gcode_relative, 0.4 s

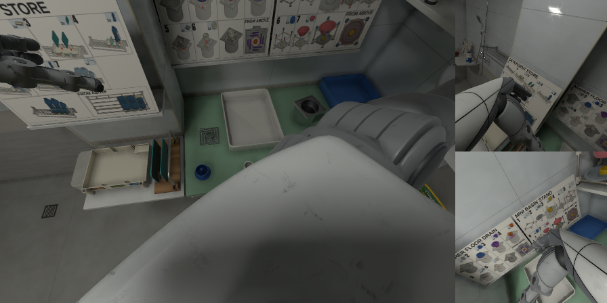R 348 -540 632, 67 46 -58, 27 -88 -38, 104, tips 9 -10 133, 25 112 135, 7 113 135, -11 113 131. L 402 -21 635, 27 -76 -59, -94 -34 0, 104, tips 9 10 133, 25 -112 135, 7 -113 135, -11 -113 131. Base. Camera 98 -46 781, 35 -32 -88, -67 -74 0

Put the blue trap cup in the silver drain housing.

T1 G91 G1 X-1.2 Y0.3 Z0.4
T2 G91 G1 X-1.2 Y0.3 Z0.3
M100 (base) -23.6 -6.0 4.1
